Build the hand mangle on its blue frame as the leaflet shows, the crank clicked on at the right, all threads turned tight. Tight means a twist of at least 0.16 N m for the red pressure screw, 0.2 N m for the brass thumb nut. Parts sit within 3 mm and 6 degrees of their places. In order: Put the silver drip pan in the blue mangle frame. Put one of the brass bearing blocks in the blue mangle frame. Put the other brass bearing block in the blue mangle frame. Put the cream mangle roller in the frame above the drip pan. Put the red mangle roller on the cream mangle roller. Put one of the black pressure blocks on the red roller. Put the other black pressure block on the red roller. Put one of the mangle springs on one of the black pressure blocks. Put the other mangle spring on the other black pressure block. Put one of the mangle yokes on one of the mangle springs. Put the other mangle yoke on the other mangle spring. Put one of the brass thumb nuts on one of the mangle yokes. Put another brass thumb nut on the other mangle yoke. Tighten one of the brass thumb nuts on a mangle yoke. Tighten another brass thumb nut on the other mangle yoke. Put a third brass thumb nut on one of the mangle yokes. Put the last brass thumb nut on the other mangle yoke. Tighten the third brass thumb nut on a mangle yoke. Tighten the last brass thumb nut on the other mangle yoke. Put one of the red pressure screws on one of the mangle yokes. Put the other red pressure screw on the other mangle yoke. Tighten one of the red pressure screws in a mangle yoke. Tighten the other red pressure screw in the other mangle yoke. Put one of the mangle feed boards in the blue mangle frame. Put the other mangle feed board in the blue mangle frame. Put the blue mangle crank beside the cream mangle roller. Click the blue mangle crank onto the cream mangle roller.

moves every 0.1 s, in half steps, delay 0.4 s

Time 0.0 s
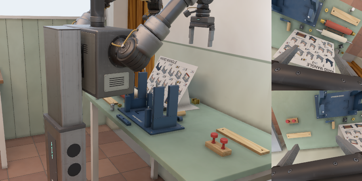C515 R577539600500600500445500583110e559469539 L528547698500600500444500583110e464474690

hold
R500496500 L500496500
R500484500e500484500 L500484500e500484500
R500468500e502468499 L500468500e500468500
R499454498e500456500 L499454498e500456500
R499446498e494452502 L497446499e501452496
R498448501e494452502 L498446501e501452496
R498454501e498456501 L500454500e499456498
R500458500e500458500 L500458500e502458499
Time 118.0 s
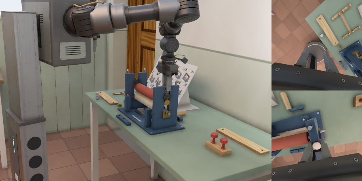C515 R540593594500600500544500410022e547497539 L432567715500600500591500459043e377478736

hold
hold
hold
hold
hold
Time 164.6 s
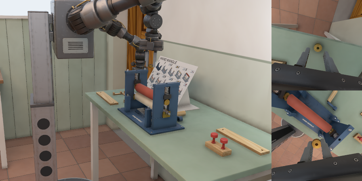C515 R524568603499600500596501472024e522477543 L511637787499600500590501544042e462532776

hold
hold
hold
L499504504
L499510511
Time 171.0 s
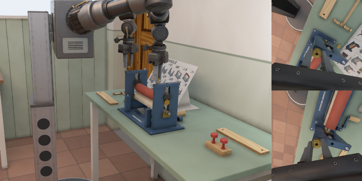C515 R528582587500600500555501584024e520489532 L491582659499600500575500566026e493488715

R498502501500546500500 L500502500500544500500
R497502499500590500500e500498500 L500502500500590500500e496486493
R498502501501610502500 L500502500499612498500
R498502501501612502500 L500502500499614498500
R500502500500612500500e499500498 L500502500500614500500
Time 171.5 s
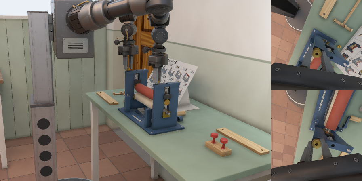C515 R527583587500600500565500576024e521489532 L491582659500600500582500557026e493489715

R500502500500612500500 L500502500500614500500
R500502500500614500500 L500502500500614500500e496486489
R500502500501614502500 L500502500500614500500
R500502500501612502500e500498500 L500502500500616500500
R500502500500610500500 L500502500500614500500
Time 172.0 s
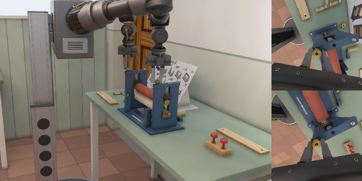C515 R527583587500600500599500487024e520489532 L491582659500600500592500460026e492485714

R500502500500612500500 L500502500500614500500e495484491
R502502499501612502500 L500502500500612500500
R502502499501612502500 L500502500500614500500
R502502499500612500500e500498500 L499502498500614500500e495486491
R502502499500612500500 L499502498500612500500
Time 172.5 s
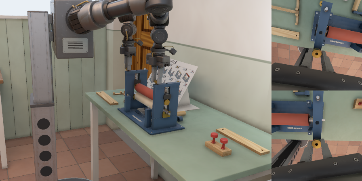C515 R527583587500600500549500413024e521489532 L491582659500600500523500403026e491481712

R502500499500612500500 L499502498500612500500
R501500497500610500500e500500500 L499502498500612500500e495486491
R501500497500610500500 L499502498500612500500
R501502497501612502500 L499502498500614500500
R501502497501612502500e500498500 L499502498500614500500e494486489
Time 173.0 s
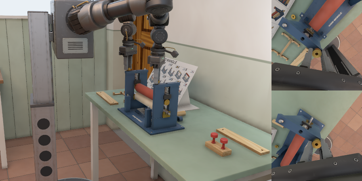C515 R527583588500600500451500413024e521490532 L491582659500600500428500431026e490478710

R501502497500612500500 L499502498500614500500
R501502497500612500500 L499502498500612500500
R501502497501612502500 L499502498500612500500e494488489
R499502498501610502500 L499502498500612500500
R499502496501612502500e498496501 L499502498500614500500
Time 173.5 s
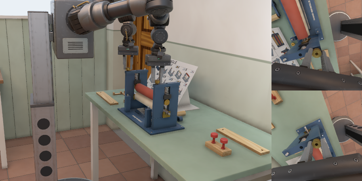C515 R527583588500600500400500496024e521489532 L491582659500600500404500527026e488474707

R499502498501604502510 L499502498500606500510
R499502498501566502500 L499502498500568500508
R499500498501528502500 L499502498500528500500
hold
hold
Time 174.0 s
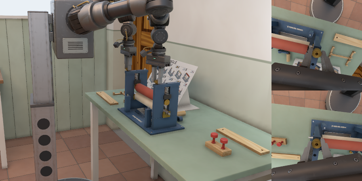C515 R528583588500600500444500583024e521489532 L491583659500600500472500596026e487470705

L499500503
hold
hold
hold
hold
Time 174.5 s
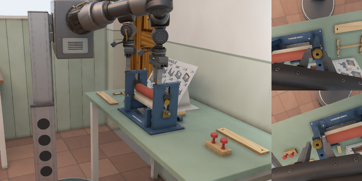C515 R527583587499600500462500593034e520490532 L491583659500600500493500600034e487470704

hold
L501500502
hold
hold
hold
R500500500499454498500 L500500500500456500500e500502500
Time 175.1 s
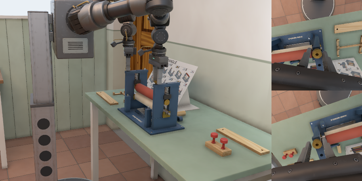C515 R527583587499600500462500592034e521490532 L491583659500600500493500600034e487470705

R500500500499406498500 L498500501500414500500
R498500501500386500500 L498500501500394500500
R498500501500386500500e500498500 L500500500500394500500
R500500500500384500500 L500500500500392500500
R500500500500384500500 L500500500500392500500e505510509
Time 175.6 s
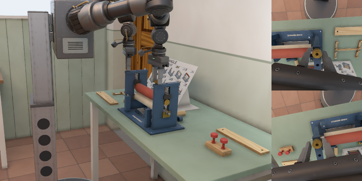C515 R527583587500600500434500575034e521490532 L491583659500600500464500593034e487471705

R500500500500384500500 L500500500500394500500
R500500500499384498500e500496500 L500500500500392500500
R500500500499384498500 L500500500500392500500
R498500501500384500500 L500500500500392500500e504510507
R498500501500384500500 L498500501499394498500
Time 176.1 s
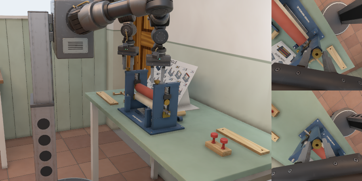C515 R527583587500600500405500469034e521490532 L491583659500600500401500512034e489475708

R500500500500384500500e500496500 L498500501499392498500
R500500500500386500500 L500500500500394500500
R500498500502384499500 L500500500500394500500
R500500500502384499500e497498499 L501502502500392500500e504512505
R500500500499386498500 L500500500500392500500
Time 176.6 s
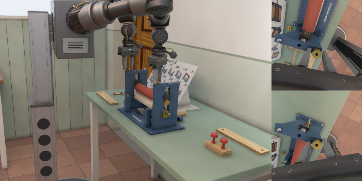C515 R527583587500600500470499405034e521490532 L491583659500600500428500431034e490478710

R500500500499384498500 L498500501500392500500
R498500501500384500500 L498500501500394500500
R498500501500386500500e498496501 L500500500500394500500e504510505
R500500500500386500500 L500500500500394500500
R500498500500384500500 L498500501500392500500
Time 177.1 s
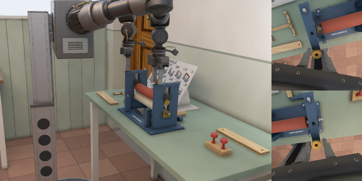C515 R527583587500600500576500435034e521490532 L491583659500600500527500404034e491482712

R500498500500384500500e499498498 L500500500500392500500
R500500500502384499500 L500500500500394500500
R500500500500386500500 L500500500500394500500e503508503
R498500501500386500500 L500500500500394500500
R498500501500392500478e501496502 L500500500500400500479
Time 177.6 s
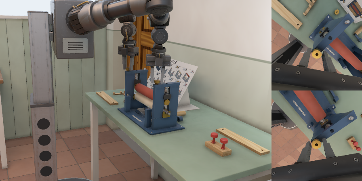C515 R527583587500600500594500534034e521489532 L491583659500600500595500469034e492486714

R500500500500432500500 L498500501500438500500
hold
R500500500500500500500
R499500498500512500500 L500500500500510500500
R499500498500548500500 L500500500500544500500
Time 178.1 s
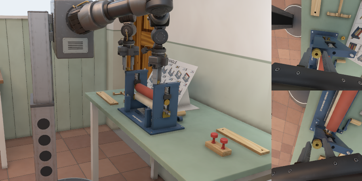C515 R527583587500600500541500591032e521489532 L491583659500600500591500542033e493488715

R499500498500586500500 L500500500500580500500
R500500500500608500500e500498500 L500500500500602500500e496484495
R500500500500614500500 L500500500500608500500
R500500500500614500500 L500500500500608500500
R500500500500614500500e499500498 L500500500500608500500
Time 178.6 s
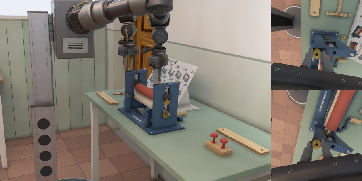C515 R527583587500600500574500567025e520490532 L491583659500600500600500505024e493488714

R500500500501614502500 L500500500500608500500e494484489
R500500500501616502500 L500500500500608500500
R500500500500616500500e501498502 L500500500500608500500
R500500500500614500500 L500500500500608500500
R500500500501616502500 L500500500500608500500
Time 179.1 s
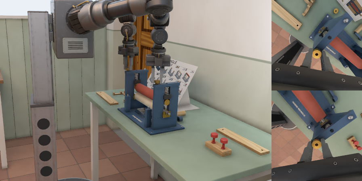C515 R527583587500600500595500469025e520490532 L491583659500600500559500419024e492484713

R502500499501616502500e500500500 L500500500500608500500e494484489
R502500499500616500500 L500500500500608500500
R502500499500616500500 L500500500500610500500
R502500499500616500500e499502498 L500500500500610500500
R501500497500616500500 L500500500500608500500
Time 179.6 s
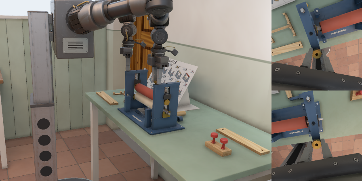C515 R527583587500600500521500402025e521490532 L491583659500600500465500406024e491480711

R501500497500616500500e501496502 L500500500500608500500e492484490
R501500497498616501500 L500500500500608500500
R501500497498616501500 L500500500500608500500
R501500497501614502500e499500503 L500500500500608500500
R501500497500614500500 L500500500500608500500
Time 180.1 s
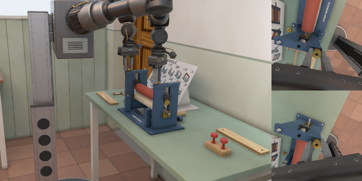C515 R527583587500600500432500427025e521490532 L491583659500600500405500469024e490477709

R499500498500616500500 L500500500500608500500e493482492
R499500498499616503500 L500500500500608500500
R499500498499616503500 L500500500500610500500
R499500498501616502500e498496501 L500500500500610500500
R499500498500608500510 L500500500500602500510
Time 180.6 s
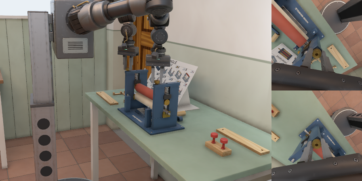C515 R527583587500600500403500523025e521490532 L491583659500600500422500562024e488473706

R499500498500570500509 L500500500500564500500
R499500498500528500500 L500500500500526500500
hold
hold
hold
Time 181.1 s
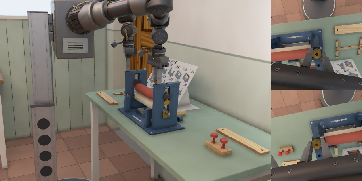C515 R527583587500600500462500592034e521490532 L491583659500600500499500600034e487471704

hold
hold
hold
R500500500500454500500 L500500500500454500500e501500502
R500500500500406500500 L500500500500406500500
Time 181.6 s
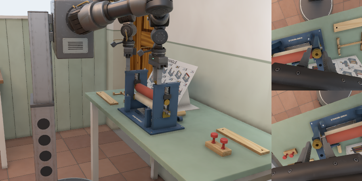C515 R527583587500600500462500593034e521490532 L491583659500600500500500600034e487471704

R498500501500386500500 L500500500500386500500
R498500501500384500500e500500500 L501500502500384500500
R500500500500384500500 L501500502500384500500
R500498500499386498500e501494502 L500500500500386500500e504510507
R500498500499384498500 L497500499500384500500
R500498500500384500500 L497500499500384500500
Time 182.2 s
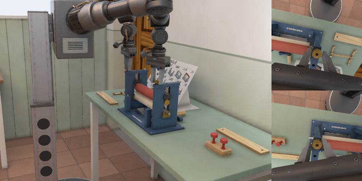C515 R527584587500600500409500542034e521490532 L491583659500600500432500573034e488473706

R500500500500386500500e499500498 L500500500500386500500
R500500500500386500500 L501500502500386500500
R501500502499384498500e501496502 L501500502500384500500e504510505
R499500503500384500500 L501500502502384499500
R498500501500384500500 L499500498502384499500
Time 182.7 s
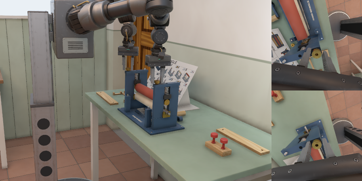C515 R527583587500600500413500451034e521490532 L491583659500600500401500487034e490477709

R499500498502382499500e497500497 L497500499500384500500
R500500500502384499500 L498500501500384500500
R500500500499384498500 L498500501500384500500e503514503
R500500500499386498500 L500500500500386500500
R500498500500384500500e499494503 L501500502500384500500
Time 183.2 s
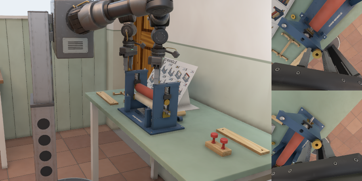C515 R527584587499600500500500400034e521490532 L491583659500600500462500407034e491481711

R500500500500384500500 L500500500500384500500
R500500500500384500500 L500500500500384500500e503510503
R498500501500386500500 L500500500500384500500
R498498501500384500500e500498500 L500500500500384500500
R500500500500384500500 L498500501500386500500
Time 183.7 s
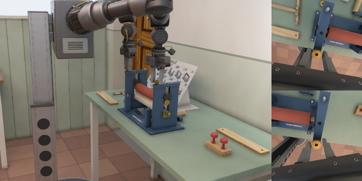C515 R527583587500600500587500451034e521490532 L491583659500600500563500422034e492485713

R500500500502384499500e497498499 L498500501500384500500
R500500500502386499500 L500500500500384500500
R500498500500394500478 L500500500501394502478e503508501
R500500500500432500500 L500500500501432502500
hold
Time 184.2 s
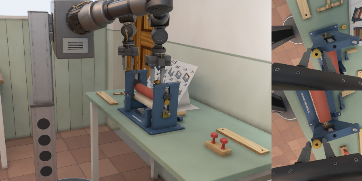C515 R527584587500600500579500561034e521490532 L491583659500600500596500527034e493488715

R498500501500500500500 L498500501500500500500
R497500499498512501500 L500500500499512498500
R497500499498546501500 L500500500500546500500
R497500499500584500500e498496501 L500500500500586500500
R498500501500608500500 L500500500499608498500
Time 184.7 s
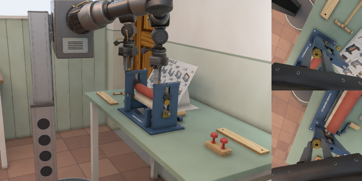C515 R527583587500600500540500592026e521490532 L491583659500600500572500570024e493489715

R498500501500614500500 L500500500499612498500
R500500500501616502500 L501500502500614500500e496482493
R500500500501616502500 L501500502500616500500
R500500500500614500500e500500500 L500500500499616498500
R500500500498616501500 L500500500500616500500
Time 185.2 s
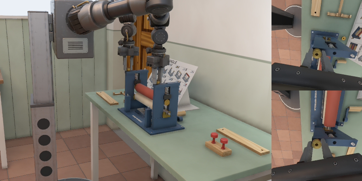C515 R527584587500600500591500541025e521490532 L491583659500600500600500503024e493488714

R500500500501616502500e499496503 L500500500500616500500
R500500500501614502500 L500500500500614500500
R500500500500614500500 L500500500500614500500e496484493
R502500499500616500500 L500500500500616500500
R502500499500616500500 L500500500500616500500
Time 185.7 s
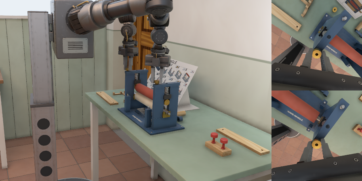C515 R527584587500600500586500450025e521490532 L491583659500600500561500421024e492484712

R502500499500614500500e500498500 L500500500500614500500e494482494
R502500499501616502500 L500500500500614500500
R501500497500616500500 L500500500500616500500
R501500497500616500500e499500498 L500500500500616500500
R501500497500614500500 L500500500500614500500
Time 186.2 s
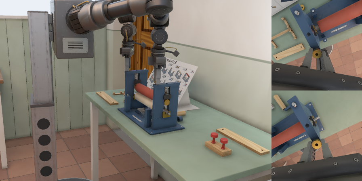C515 R527584587500600500500500400025e521490532 L491584659500600500462500408024e491480710

R501500497498616501500 L500500500500616500500e492482490
R501500497498616501500 L500500500500616500500
R501500497500616500500e499494503 L500500500500616500500
R501500497501614502500 L500500500500614500500
R499500498501614502500 L500500500500614500500
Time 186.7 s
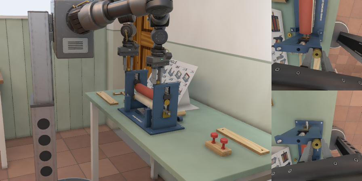C515 R527584588500600500413500451025e521490532 L491584659500600500401500488024e489476708

R499500498499614503500 L500500500500614500500e494484487
R499500498499616503500 L500500500500616500500
R499500498500608500510e499498498 L500500500500608500510
R499500498500570500508 L500500500500570500500
R499500498500528500500 L500498500500528500500
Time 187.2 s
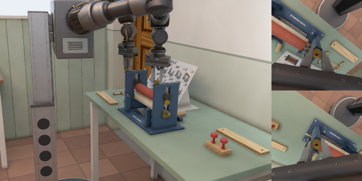C515 R527584588500600500420500560025e521490532 L491584659500600500450500586024e488472706

hold
hold
hold
hold
hold
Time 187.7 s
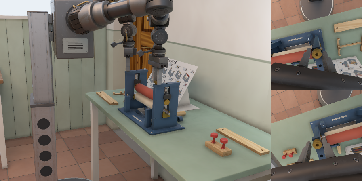C515 R527584587500600500462500592033e521490532 L491583659500600500500500600034e487470704

R499500503500454500500 L500500500500454500500
R499500503500406500500 L500500500500406500500
R500500500500386500500e498496501 L500500500500386500500e504512507
R500498500500384500500 L499502503500384500500
R500498500500384500500 L498500501500386500500
R500500500500384500500e501498502 L500500500500386500500
R500500500500384500500 L500500500500384500500
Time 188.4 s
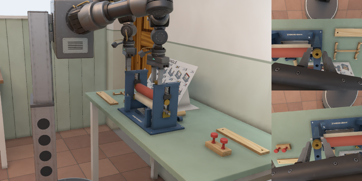C515 R527584587500600500420500559033e521490532 L491584659500600500448500586034e488472706

R500500500499384498500 L500500500500384500500e504510507
R498500501499384498500 L500500500500384500500
R498500501500384500500 L500500500500384500500
R500500500500386500500e499498498 L498500501500384500500
R500500500500386500500 L499500503500384500500
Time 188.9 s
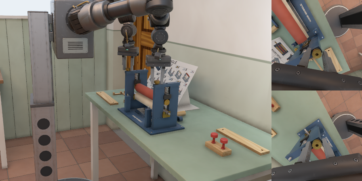C515 R527584587500600500405499469033e521490532 L491584659500600500400500508034e489476708

R500498500502384499500 L500500500500384500500e503510503
R500500500502386499500e497496499 L500500500500386500500
R500500500499384498500 L500500500500384500500
R500500500499384498500 L498500501500386500500
R498500501500384500500 L500500500500386500500
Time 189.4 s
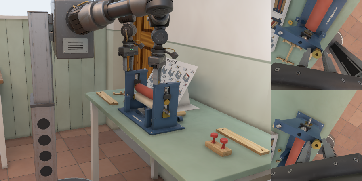C515 R527584587500600500490500400033e521490532 L491584659500600500453500412034e491480711

R500500500500386500500e497498499 L501500502500384500500e503512503
R500498500500386500500 L500500500500384500500
R500498500500384500500 L498500501501386502500
R498500501500386500500e501496502 L498500501501386502500
R501500502502386499500 L500500500500384500500
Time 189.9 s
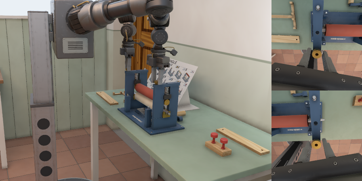C515 R527584587500600500582500443033e521490532 L492584659500600500554499416034e492484713

R501500502502384499500 L500500500500384500500e503510501
R499500498500384500500 L500500500500386500500
R499500498499386498500 L499500498500386500500
R500500500499392498479e501496502 L498500501500392500478
R499500503500432500500 L498500501500432500500
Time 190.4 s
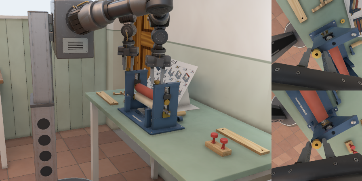C515 R527584587500600500594500534033e521490532 L491584659500600500600500496034e493488714

hold
R500500500500500500500 L500500500500500500500
R499500498500512500500 L500500500500512500500
R499500498500548500500 L500500500500548500500
R499500498500586500500 L500500500500586500500e496484495
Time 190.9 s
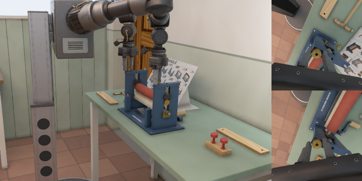C515 R527584587500600500539500592026e521489532 L491584659500600500571500570025e494490715

R499500498500606500500 L500500500500606500500
R499500498501612502500e498496501 L500500500500612500500
R500500500501614502500 L500500500500614500500
R500500500498616501500 L500500500500616500500
R500500500498616501500 L500500500500616500500e496482493
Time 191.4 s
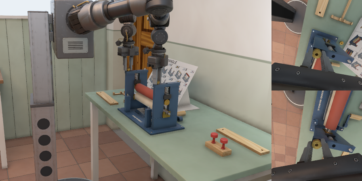C515 R527584587500600500574500567026e521490532 L491584659500600500594500534024e493488714

R500500500501616502500 L500500500500616500500
R500500500501614502500e499498496 L500500500500614500500
R500500500501616502500 L500500500500616500500
R500500500500616500500 L500500500500616500500
R499500498501616502500e500498500 L500500500500616500500e493482492
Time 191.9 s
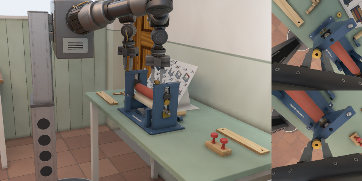C515 R527584587500600500592500460026e521490532 L491584659500600500570500428024e492484713

R499500498501614502500 L500500500500616500500
R499500498500614500500 L500500500500614500500
R499500498500616500500 L500500500500616500500
R501500497501616502500e500498500 L500500500500616500500e494484494
R501500497501616502500 L500500500500614500500
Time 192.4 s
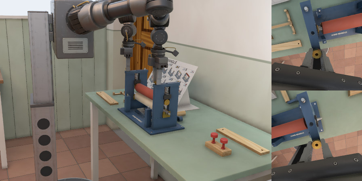C515 R527584587500600500511500401026e521490532 L491584659500600500471500404024e491480711

R501500497500616500500 L500500500500614500500
R501500497498616501500 L500500500500616500500e493482492
R499500498498614501500e502496499 L500500500500616500500
R499500498501616502500 L500500500500616500500
R499500498501616502500e498494501 L500500500500616500500
